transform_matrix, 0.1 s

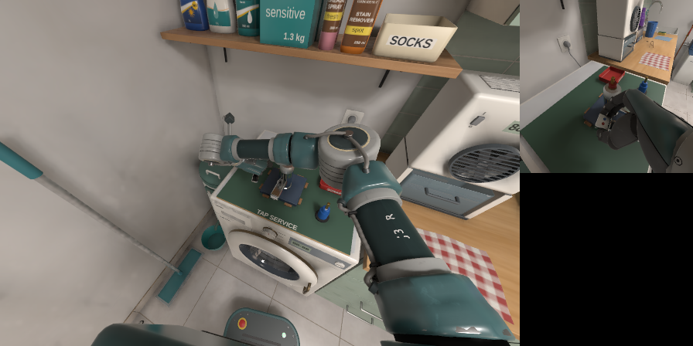R 585 111 144, 58 3 -82, 2 -100 -3, 23, tips 15 27 124, 24 65 125, 6 65 125, -10 42 56, -22 42 50. Base. Head 12 48. Camera 132 15 603, 65 13 -75, 20 -98 0
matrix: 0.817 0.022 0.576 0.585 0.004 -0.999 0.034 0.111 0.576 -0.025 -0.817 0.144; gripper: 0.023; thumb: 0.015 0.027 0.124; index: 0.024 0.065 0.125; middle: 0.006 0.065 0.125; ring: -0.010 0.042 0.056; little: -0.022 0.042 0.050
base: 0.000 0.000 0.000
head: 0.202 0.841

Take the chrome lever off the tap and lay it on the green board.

matrix: 0.788 0.120 0.603 0.581 0.076 -0.992 0.099 0.142 0.610 -0.032 -0.791 0.101; gripper: 0.008; thumb: 0.017 0.050 0.118; index: 0.022 0.053 0.122; middle: 0.005 0.055 0.121; ring: -0.011 0.042 0.057
